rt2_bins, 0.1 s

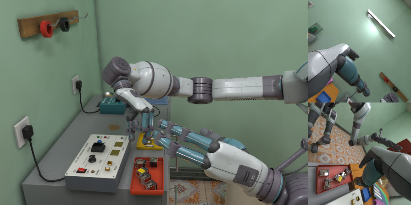R 774 8 958, 5 36 -93, -78 59 19, 23, tips 22 27 153, 22 88 155, 8 54 93. L 630 297 1138, 67 -74 10, -66 -65 -39, 119, tips 21 13 152, 30 -130 154, 6 -130 154. Camera 657 797 1405, 7 -92 -37, -100 -8 -1

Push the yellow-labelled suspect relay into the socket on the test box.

0 129 132 122 114 129 133 205 128 128 128 128 128 128 128 128 128 128 128 128 128 128 128 0 128 128 128 128 128 128 128 128 128
